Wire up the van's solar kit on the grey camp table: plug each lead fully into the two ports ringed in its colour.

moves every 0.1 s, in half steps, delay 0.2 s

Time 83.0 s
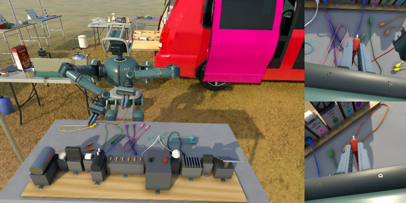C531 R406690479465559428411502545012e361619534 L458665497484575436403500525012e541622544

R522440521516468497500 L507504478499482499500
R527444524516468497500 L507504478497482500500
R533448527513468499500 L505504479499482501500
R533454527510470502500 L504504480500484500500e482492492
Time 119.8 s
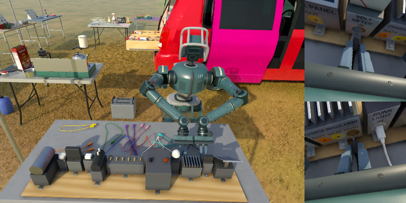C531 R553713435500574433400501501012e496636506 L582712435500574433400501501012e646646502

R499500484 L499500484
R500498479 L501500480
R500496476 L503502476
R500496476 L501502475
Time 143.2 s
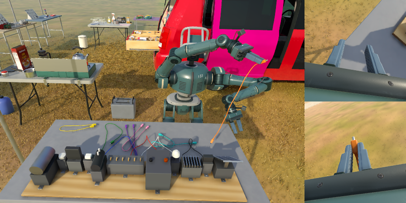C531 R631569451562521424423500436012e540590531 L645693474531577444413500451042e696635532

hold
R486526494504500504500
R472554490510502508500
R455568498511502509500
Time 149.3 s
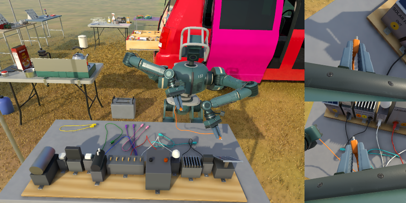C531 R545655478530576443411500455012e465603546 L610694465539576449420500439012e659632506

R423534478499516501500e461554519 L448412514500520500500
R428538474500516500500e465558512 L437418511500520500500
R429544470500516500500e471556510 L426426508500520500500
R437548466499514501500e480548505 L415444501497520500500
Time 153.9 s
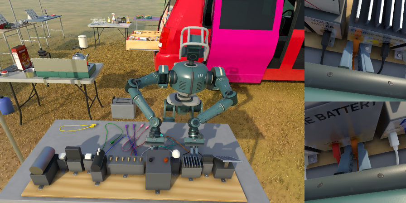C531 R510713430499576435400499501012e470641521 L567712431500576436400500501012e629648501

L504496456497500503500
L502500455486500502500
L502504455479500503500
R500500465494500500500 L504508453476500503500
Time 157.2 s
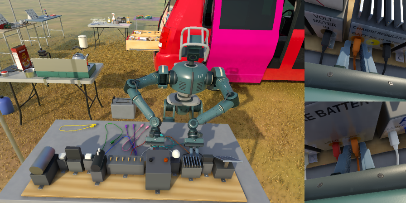C531 R510713431499574433400500501020e468641522 L567712430499564423400500500020e631649501

R522464551501498499500e482476522 L487454566508510500500e521456502
R534470558 L479462578511514498500e517456504
R541478560503498500522 L473472586513516499522e511466503
R551488551504496502500 L466484587514516498500
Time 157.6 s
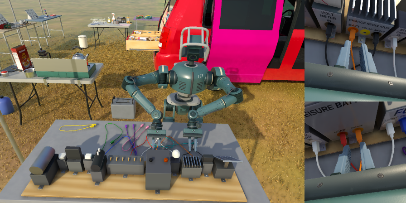C531 R514705440500575433400500500020e464637526 L565702443495567426400499506020e636642501

R558494537 L460494582514516498500
R554510515503498500500 L459516559511514498500
R543522496 L463530536510512499500
R523518493501498499500 L478526517507506499500
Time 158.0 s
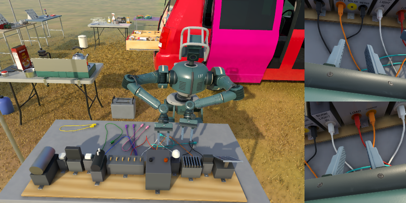C531 R525703451501576435400500498042e465635526 L557699461488574434402500518042e636636501

R509506498
hold
hold
hold
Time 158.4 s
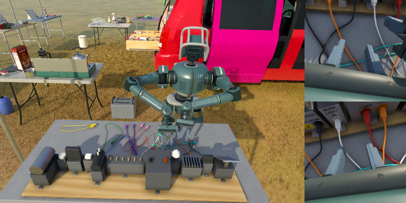C531 R529706450502576436400500497042e468636522 L553703464486577437402500521042e633639501

hold
R499500499
hold
R497500500
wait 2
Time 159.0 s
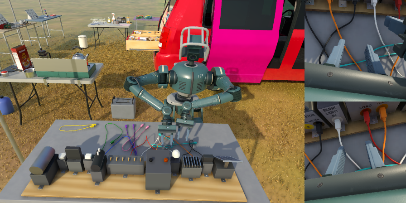C531 R529706449502576436400500497042e468636522 L553703464486577437402500521042e633639501

hold
B500499499
B500496498
B501491496
B502487494
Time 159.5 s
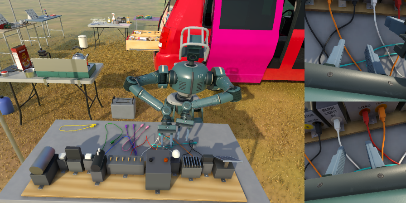C531 R529706450502576436400500497042e468636523 L553703464486577437402499522042e633639501

B502483491
B502479489
R500500500 B502475488
B503472486
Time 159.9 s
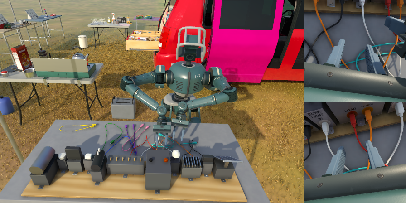C531 R519706450500576436400500500042e461636524 L544704464484577438403499524042e626639499

B503469484
B503467483
B503465483
B503464482
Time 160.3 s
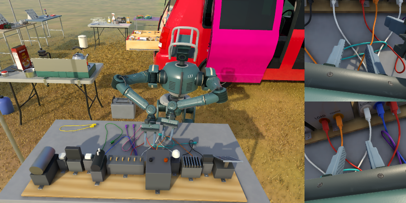C531 R500706452497576436400500504042e446636528 L525704465482577438404500528042e609639496

B503463481
B504463481
B504464482
B503464482
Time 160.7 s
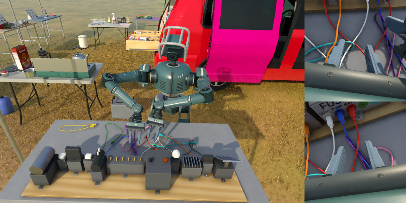C531 R476706455494576436400500510042e427636535 L502703467478577439406500533042e588639494

B503466483
B503468484
B503470485
B502472486
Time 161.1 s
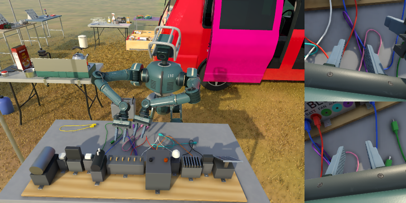C531 R453706460491576436401500515042e408636542 L479703470475577441408500539042e567639492

B502476487
B502480489
B502484492
B501488494
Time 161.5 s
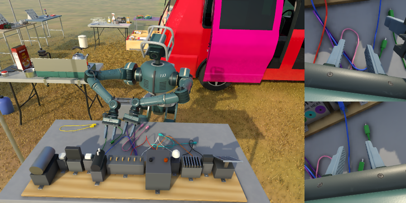C531 R436706465488576437402500519042e394636549 L463703473473577442409500542042e550639492

B501492496
hold
hold
hold
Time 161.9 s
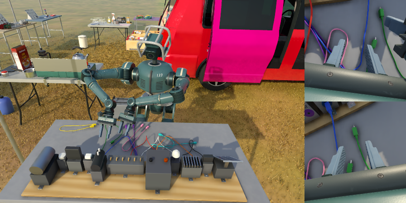C531 R429706466487576437402500521042e387636552 L456703475472577442410500544042e542639492

hold
hold
R495508480500498500485
R492518461500496500500
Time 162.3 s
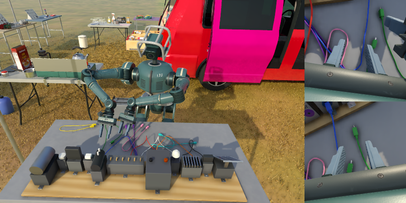C531 R429706466487576437402500521042e387636552 L456703475471577442410500544042e542639492

R488530451500496500500
R488538448500494500500
R489542458500494500500
R492544470500496500500e517520477
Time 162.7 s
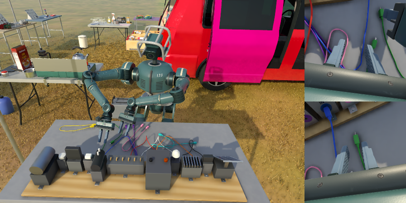C531 R427711458488577437402500518027e390639548 L456703475471577442410500544042e542639492

R497540481
R498534489500498500500
R499530496
R499520499
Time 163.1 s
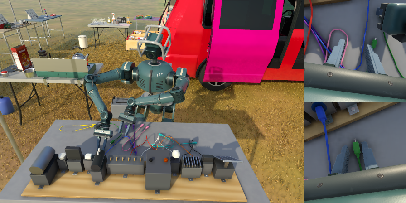C531 R426720452490577437401500515027e393643543 L456704475471577442410500544042e542639492

R500510500
hold
hold
R500506500500500500473
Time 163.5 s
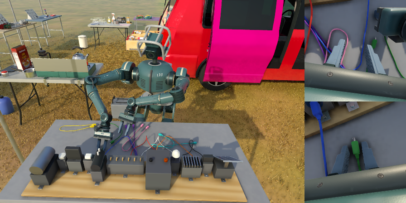C531 R426722451491576436401500515027e394646542 L456703475471576442410500544042e542639492

hold
hold
hold
hold
hold
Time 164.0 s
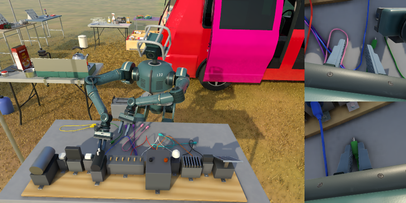C531 R426722451491576436401500515013e394646542 L456703475471576442410500544042e542639492

R497502500 L496500498
R494482503503498500500 L477502499500504500500
R491456505503494500500 L457504501500508500500
R487434515500490500500e479456530 L445508501500510500500
R479430524500486500500e471450545 L442512501500512500500
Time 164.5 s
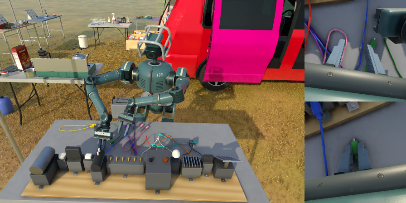C531 R426721451491577437401500514012e393645543 L454704475471577443411499545042e541639492

R470440530501484499500 L452520500500510500500
R467454532500486500500 L465524500500508500500
R479476522500492500500 L482518500500506500500
hold
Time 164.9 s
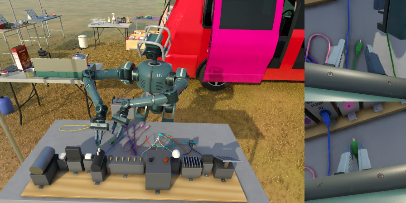C531 R421707456497577436400500505012e387636552 L443706475467577445414500552042e532643495

hold
hold
hold
hold
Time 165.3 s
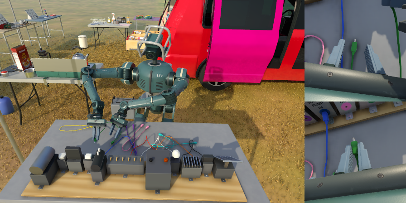C531 R418704459499577436400500501012e385635556 L440709475465577446416500554042e531645495

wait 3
L496522498500496500485
L493544495499490499500
L493550498499490499500
L497542500500494500500
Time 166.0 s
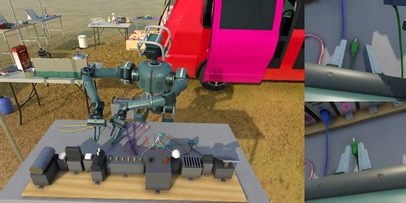C531 R418704459499577436400500501012e385635556 L440712474467577445415500552031e530646496

L500532500
L500522500
L499512501
hold
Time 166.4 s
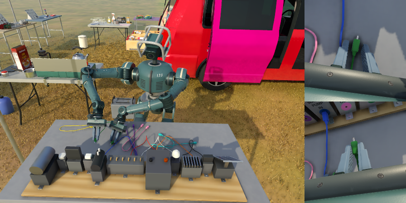C531 R418704459499577436400500501012e385635556 L439720474469577444412500548027e526652498

hold
hold
L500502500500500500473
hold
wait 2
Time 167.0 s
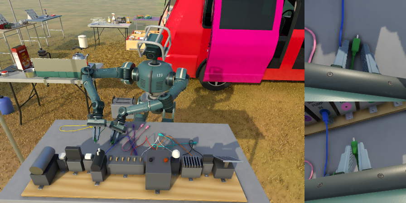C531 R418704459499577436400500501012e385635556 L439721474469577444413500548023e526653498

hold
hold
R500496500 L500496500
R500476503 L500472500500498500500
R498450507 L501440499500494500500e500458497
